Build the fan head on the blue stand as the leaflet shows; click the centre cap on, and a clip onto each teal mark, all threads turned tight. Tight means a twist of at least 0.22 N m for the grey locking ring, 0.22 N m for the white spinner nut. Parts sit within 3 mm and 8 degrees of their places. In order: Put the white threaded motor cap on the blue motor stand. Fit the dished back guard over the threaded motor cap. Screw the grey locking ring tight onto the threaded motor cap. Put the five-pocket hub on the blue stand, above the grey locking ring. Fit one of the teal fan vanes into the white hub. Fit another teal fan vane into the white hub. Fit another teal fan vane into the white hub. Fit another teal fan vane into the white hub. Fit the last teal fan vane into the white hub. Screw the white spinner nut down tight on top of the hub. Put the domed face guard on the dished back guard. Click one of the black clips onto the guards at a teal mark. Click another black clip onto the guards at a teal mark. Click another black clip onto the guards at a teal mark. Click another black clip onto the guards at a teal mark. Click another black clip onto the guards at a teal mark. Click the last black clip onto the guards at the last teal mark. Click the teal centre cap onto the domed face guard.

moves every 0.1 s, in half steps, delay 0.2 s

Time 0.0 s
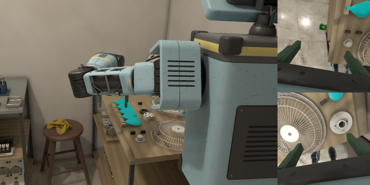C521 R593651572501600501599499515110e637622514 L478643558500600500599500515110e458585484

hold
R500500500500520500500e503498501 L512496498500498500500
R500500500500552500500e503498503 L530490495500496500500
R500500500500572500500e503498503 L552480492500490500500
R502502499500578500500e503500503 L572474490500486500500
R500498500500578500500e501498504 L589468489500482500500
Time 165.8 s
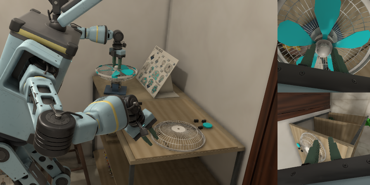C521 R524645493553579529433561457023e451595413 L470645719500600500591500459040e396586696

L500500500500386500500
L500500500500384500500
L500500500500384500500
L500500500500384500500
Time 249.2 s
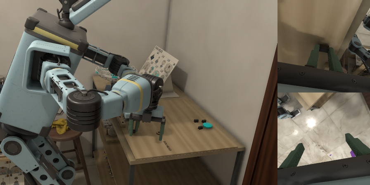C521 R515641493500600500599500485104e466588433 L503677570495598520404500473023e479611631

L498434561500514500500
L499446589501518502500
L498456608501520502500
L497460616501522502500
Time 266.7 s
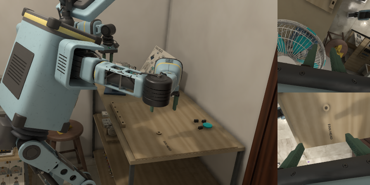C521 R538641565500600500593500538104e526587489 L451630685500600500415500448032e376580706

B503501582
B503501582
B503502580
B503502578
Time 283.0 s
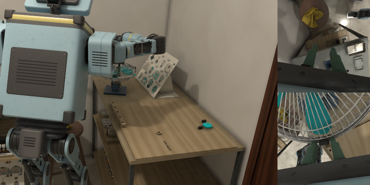C521 R470644684500600500600500500032e528581634 L356630692500600500474500403032e288580656

R520444490500498500500
R549458476500496500500
R578478461500496500500e547492430
R596496453500494500500e552500414
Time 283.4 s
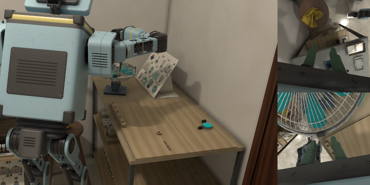C521 R476633682500600500600500501036e532577629 L356630692500600500474500403032e288580656

R605508448500492500500e549508405
R607518447500492500500
R606524450500492500500
R604530450498492501500
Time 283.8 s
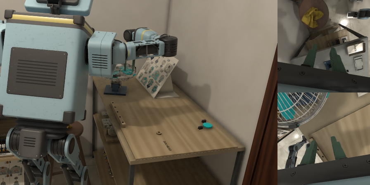C521 R498634671500600501600500506036e543579608 L356630692500600500474500403032e288580656

R604528450499492498500
R605530448499492498500
R604530450500492500500
R604532450500492500500
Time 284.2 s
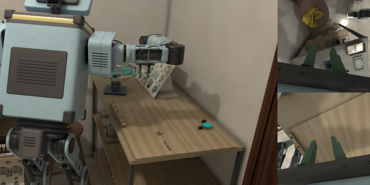C521 R521640660500600500599500513036e548583588 L356630692500600500474500403032e288580656

R606532450499490498500
R603530448499490498500
R605530448502492499500e497508444
R606532450502492499500e496510453
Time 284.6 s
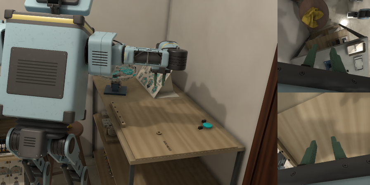C521 R544647649500600500598500520036e548584572 L356630692500600500474500403032e288580656

R604532450499490498500e495506466
R604530450499490498500e498502475
R604532450500492500500e499502484
R606532450502492499500e500502494
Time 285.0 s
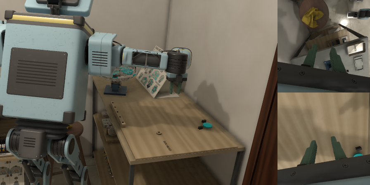C521 R567654638500600500596500526036e547586565 L356630692500600500474500403032e288580656

R604532450501492497500e502502506
R602536451499494498500e502500518
R595540455499494498500e504502532
R573546466
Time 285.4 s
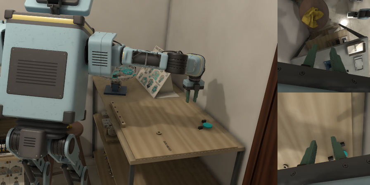C521 R590662627499600500595501532036e547586566 L356630692500600500474500403032e288580656

R548550479499496498500
R524540490
R508526498
R500514500
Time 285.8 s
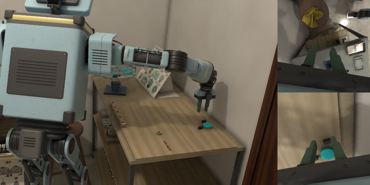C521 R601672621500600500594500534036e548587574 L356630692500600500474500403032e288580656

hold
hold
hold
R505506488500496500500
R509514476500492500500
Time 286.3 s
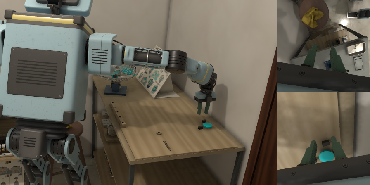C521 R601673621500600500594500534036e548587575 L356630692500600500474500403032e288580656

R511518474500490500500
R510520478502490499500
R506526486
R503528495500498500500
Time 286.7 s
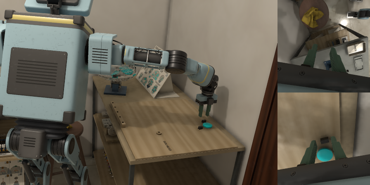C521 R603676617500600500592500540036e548588575 L356630692500600500474500403032e288580656

R500522500
R500514500
hold
hold
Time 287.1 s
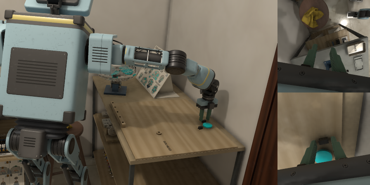C521 R603682616500600500591500542036e548589578 L356630692500600500474500403032e288580656

hold
R500500500500500500464
hold
hold
hold
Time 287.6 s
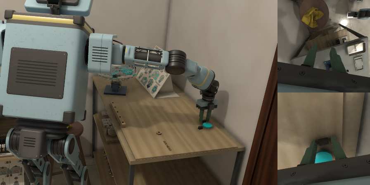C521 R604682616500600500591500542023e548589578 L356630692500600500474500403032e288580656

hold
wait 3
R498478501
R497456503
R492442507500498500500
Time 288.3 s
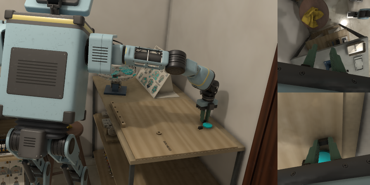C521 R604681616500600500591500542023e548588576 L356630692500600500474500403032e288580656

R481438514500494500500
R462440531500492500500
R442446550498492501500
R424456564499490503500
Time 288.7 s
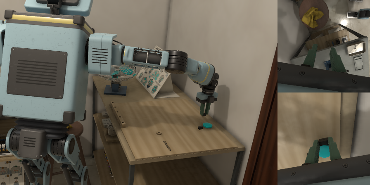C521 R601669618501600500590499544023e547586568 L356630692500600500474500403032e288580656

R414464571501486502500
R410466575500484500500
R410466575500486500500
R411468576501484502500
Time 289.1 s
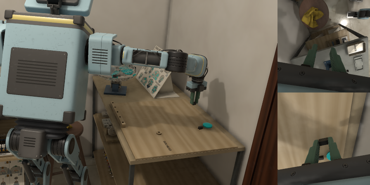C521 R581658634501600500585499553023e547585567 L356630692500600500474500403032e288580656

R409468577499482503500
R410468575499484503500
R410468575501484502500
R410466575500482500500
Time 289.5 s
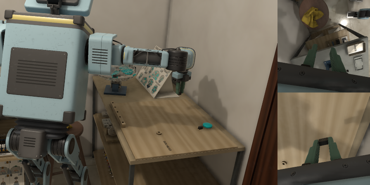C521 R564651649501600500579500562023e548584575 L356630692500600500474500403032e288580656

R411466576500482500500e499496570
R411468576501482502500e496486575
R410466575501482502500e489488579
R410466575500484500500e485490585
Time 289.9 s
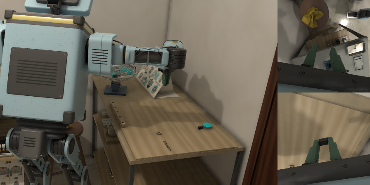C521 R544644665500600500570500572023e548583590 L356630692500600500474500403032e288580656

R410468575500484500500
R411468576500486500500
R409470577501486502500
R410478575500486500500
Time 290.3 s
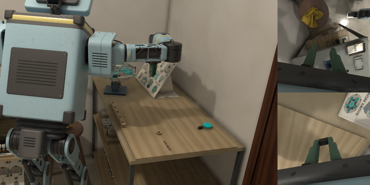C521 R522636683500600500559500580023e543581609 L356630692500600500474500403032e288580656

R415486571500488500500e455484582
R430506558500492500500e459494568
R451522543502494499500e469504548
R475530521
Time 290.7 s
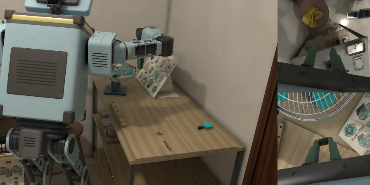C521 R505632697500600500552500585023e533579627 L356630692500600500474500403032e288580656

R492522507
R500516500501500502500
hold
hold
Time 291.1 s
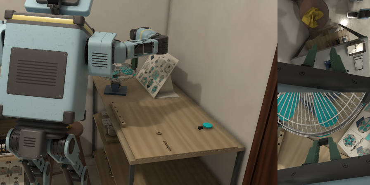C521 R500638701500600500551500586023e531581630 L356630692500600500474500403032e288580656

hold
R502512499500498500500
R504522501
R504526501
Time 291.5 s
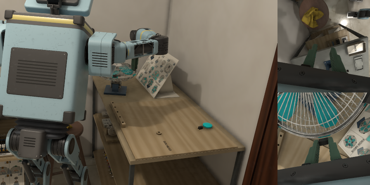C521 R500638701500600500551500586023e531581630 L356630692500600500474500403032e288580656

R501522502
R500518500
R500514500
R500510500
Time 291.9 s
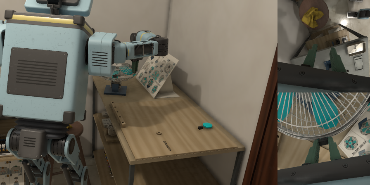C521 R501644701500600500550500587023e531583631 L356630692500600500474500403032e288581656

R500510500
R503514497504498507500
R509518495508500512500
R511522494509500516500
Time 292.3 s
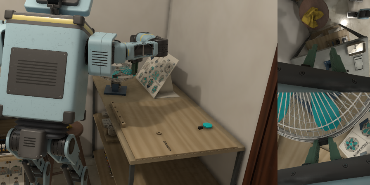C521 R501646702499600501550500587023e532585630 L356630692500600500474500403032e288581656

R509524495509500516500
R504524499506500511500
R500520500
R500520500
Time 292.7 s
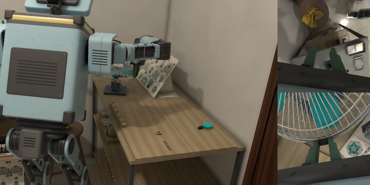C521 R502650701488599507550500587023e535587624 L356630692500600500474500403032e288580656

hold
hold
hold
R500510500
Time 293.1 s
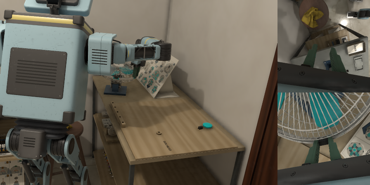C521 R502651701487599508549500587023e535588624 L356630692500600500474500403032e288581656

R498502501496500495507
R494490502494500487500
R491480505490500482500
R487470506487500479500e471474541
R487468506487500479500
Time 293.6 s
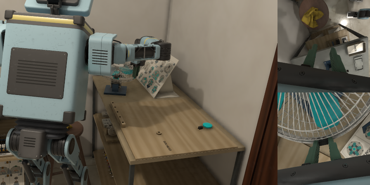C521 R502649701493600505550500587023e533586628 L356630692500600500474500403032e288581656

R493478504494500487500
hold
hold
hold
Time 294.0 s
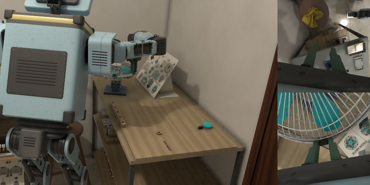C521 R500644702505600498550500587023e529583633 L356630692500600500474500403032e288580656

R504508499502498506500
R505516496505498509500
R503512497504500507500
hold
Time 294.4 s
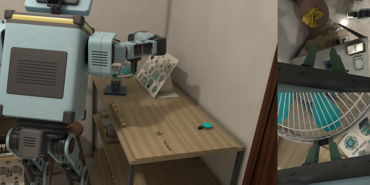C521 R500645702502600499549500587023e531584631 L356630692500600500474500403032e288580656

R500500500
R501500502
hold
R500500500500500500510
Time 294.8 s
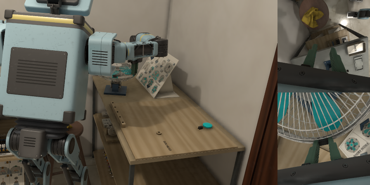C521 R501646701500600500549500587023e531584631 L356630692500600500474500403032e288580656

R500500500500500500509
hold
hold
hold
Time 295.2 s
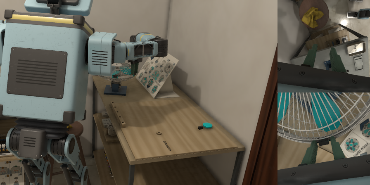C521 R501646702500600500549500587032e531584631 L356630692500600500474500403032e288580656

hold
R500478500
R501454497500500500497
R506438494500502500500
R514440483500504500500
R535460459500506500500
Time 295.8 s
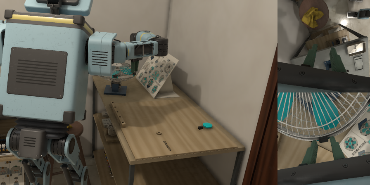C521 R501640701500600500549500587029e532581630 L356630692500600500474500403032e288580656

R557484436498508501500e541492432
R573504420498510501500e547498412
R578518414500510500500
R578528410500512500500
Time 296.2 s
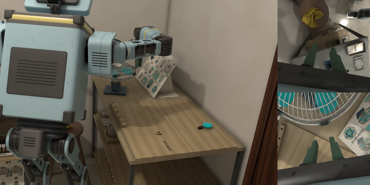C521 R510633691500600500554500584029e540579616 L356630692500600500474500403032e288580656

R578530410500514500500
R579530412498516501500
R579532412498516501500
R577532413500516500500
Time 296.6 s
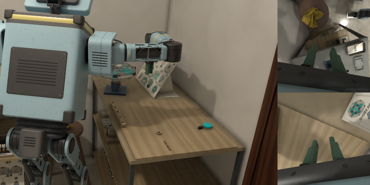C521 R528639671500600500562500578029e547583593 L356630692500600500474500403032e288580656

R579532412499516498500
R579532412499516498500
R579532412500516500500e494508416
R581532411500516500500e489510420
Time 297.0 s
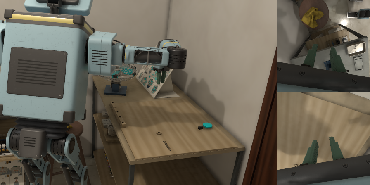C521 R545646652500600500571500570029e548584573 L356630692500600500474500403032e288580656

R579532412500516500500e486508429
R579530412500516500500
R579532412500516500500
R577532413499514498500
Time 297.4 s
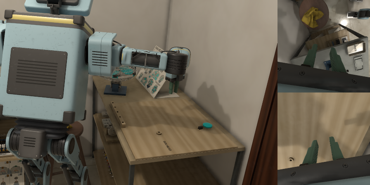C521 R563653633500600500579500561029e545585557 L356630692500600500474500403032e288580656

R579532412499514498500
R577536413500512500500e489508472
R573540418500512500500e492512482
R558546438499510498500
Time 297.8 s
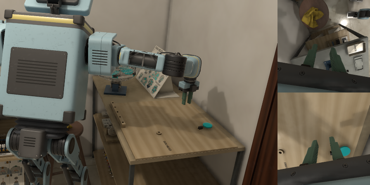C521 R582661611500600500586500551029e542585549 L356630692500600500474500403032e288580656

R540550456499506498500
R520542477
R506530494499502498500
R500514500
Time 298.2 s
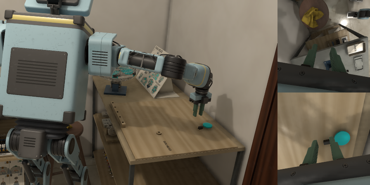C521 R591670601500600500588500547029e542587549 L356630692500600500474500403032e288580656

hold
R500500500
hold
R501502497
